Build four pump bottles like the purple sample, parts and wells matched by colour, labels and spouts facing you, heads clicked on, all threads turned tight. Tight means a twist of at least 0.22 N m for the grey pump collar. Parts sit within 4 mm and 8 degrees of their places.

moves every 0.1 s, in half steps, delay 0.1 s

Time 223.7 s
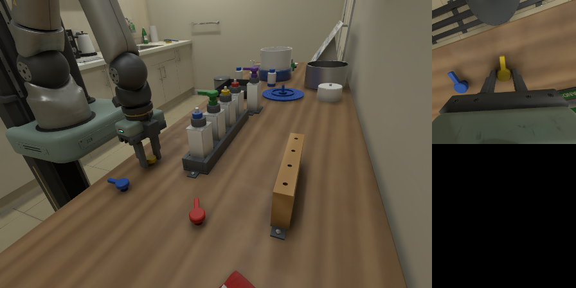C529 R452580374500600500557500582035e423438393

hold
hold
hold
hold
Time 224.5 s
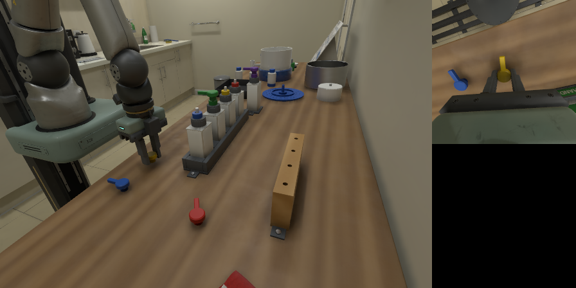C529 R453576375500600500557500582028e421437394

R550402538500494500500
R556396541500494500500
R556396543500494500500
R558396543500494500500
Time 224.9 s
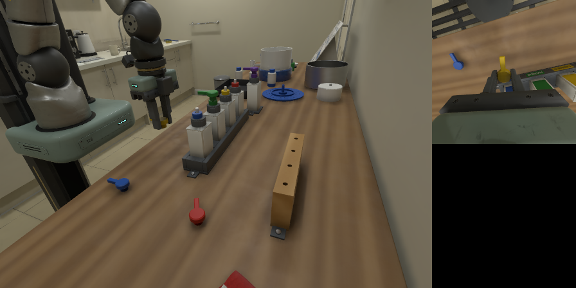C529 R464554383500600500553500585028e407430404

R558400545502494500500
R565422549502492502500
R573450556500492502500
R588476565500490500500
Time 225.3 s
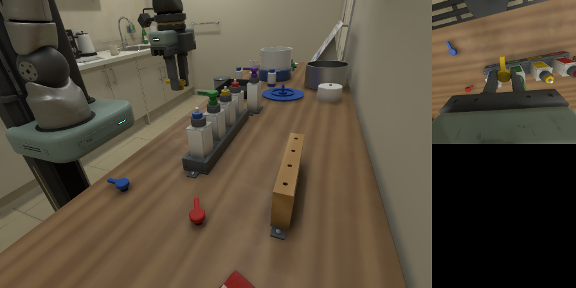C529 R477535393500600500548500587028e401428408

R595494574500488498500
R597504574500490498500
R588508566500490500500
R560520547
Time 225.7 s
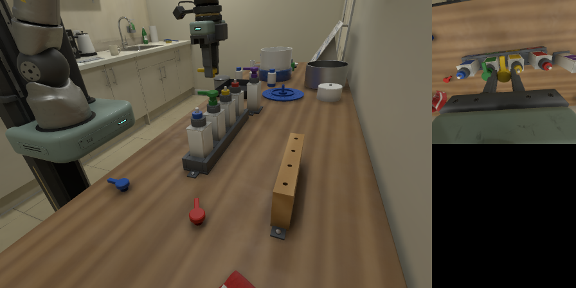C529 R500534411499600500541501591028e419434412

R532532525502496498500
R511524509
hold
hold
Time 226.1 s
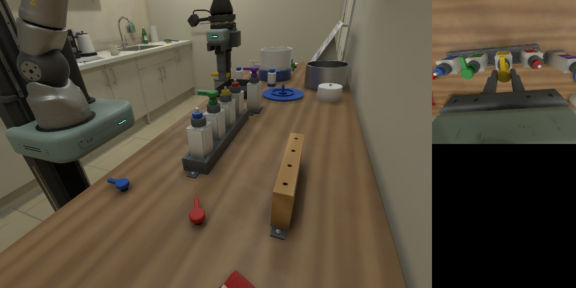C529 R504538414500600500539500592028e424437412

R500500498
hold
hold
R502510500
